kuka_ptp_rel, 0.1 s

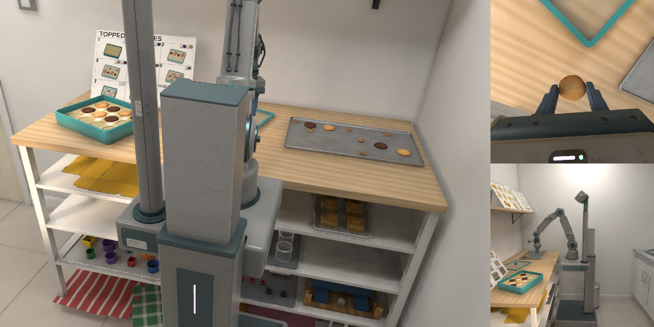R joints -7 15 0 123 0 41 -24, 456 48 118, 1 0 -100, 52 -85 0, 48. Torso joints 532. Base. Camera -745 -189 630, 85 16 -50, 22 -97 6

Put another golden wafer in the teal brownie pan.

PTP_REL {A1 -3.14, A2 0.69, A3 1.06, A4 -0.98, A5 -0.53, A6 0.52, A7 4.24}
GRIP(43.3)
